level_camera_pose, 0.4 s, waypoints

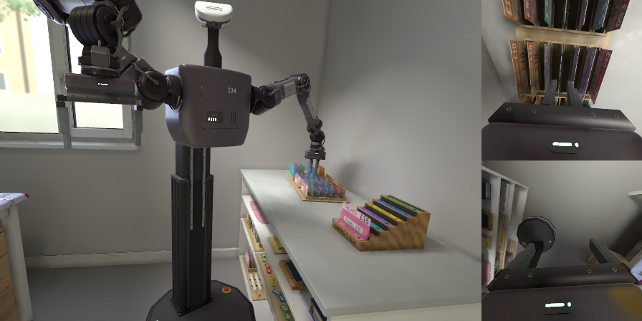R -268 63 469, 0 100 0, -81 0 -58, 110. L 455 314 1394, 0 100 0, -100 0 2, 20. Base. Camera 1198, 1 19 98, 100 -4 0
R433516367500600500419500442110 L614578599500600500400500502020 B500500500

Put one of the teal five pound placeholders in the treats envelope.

L615584599
